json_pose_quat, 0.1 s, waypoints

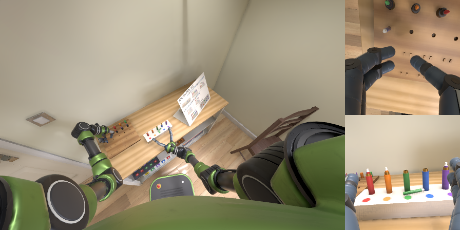R 471 16 99, 85 45 26, 47 -88 0, 126, tips 0 -75 146, 12 74 147, -12 74 147. L 497 422 108, 0 8 -100, 50 -86 -7, 22, tips 0 20 145, 12 -19 146, -12 -19 146. Base. Camera 102 -9 939, 54 -8 -84, -15 -99 0
{"right": {"position": [0.471, 0.016, 0.099], "rotation": [0.192, -0.591, -0.147, -0.769], "gripper": 0.126, "thumb": [0.000, -0.075, 0.146], "index": [0.012, 0.074, 0.147], "middle": [-0.012, 0.074, 0.147]}, "left": {"position": [0.497, 0.422, 0.108], "rotation": [0.040, -0.965, -0.259, -0.011], "gripper": 0.022, "thumb": [0.000, 0.020, 0.145], "index": [0.012, -0.019, 0.146], "middle": [-0.012, -0.019, 0.146]}, "base": [0.000, 0.000, 0.000]}

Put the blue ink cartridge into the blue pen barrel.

{"right": {"rotation": [0.191, -0.593, -0.149, -0.768]}, "left": {"position": [0.497, 0.466, 0.084], "rotation": [0.044, -0.959, -0.280, -0.011], "gripper": 0.021}}
